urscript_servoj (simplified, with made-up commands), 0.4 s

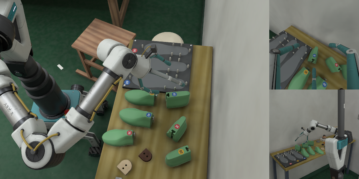R joints 77 51 -58 110 -123 78 -35, 683 -155 173, 64 14 -76, 0 -98 -17, 125, tips 0 -69 200, 60 35 200, -60 35 200. Torso joints 250. Base. Camera 650 -704 1025, -10 51 -86, 100 5 -8
servoj([1.3519, 0.8988, -1.0153, 1.9135, -2.1519, 1.3529, -0.6044])
rq_move(72)
set_thumb([0.000, -0.069, 0.200])
set_index([0.060, 0.035, 0.200])
set_middle([-0.060, 0.035, 0.200])
set_torso([0.250])
set_base([0.000, 0.000, 0.0000])

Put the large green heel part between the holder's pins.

servoj([1.3020, 0.9339, -1.0802, 1.9305, -2.3130, 1.2363, -0.7458])
set_index([0.060, 0.034, 0.200])
set_middle([-0.060, 0.034, 0.200])
set_base([0.000, 0.000, 0.0001])
